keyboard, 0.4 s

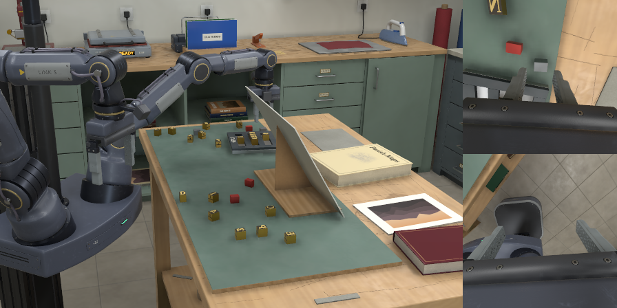R -255 492 1196, 0 100 0, -42 0 -91, 110. L 119 658 2093, 0 100 0, 97 0 26, 40. Base. Camera 1587, 0 36 93, 100 0 0

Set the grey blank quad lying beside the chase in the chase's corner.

L> f29 w2
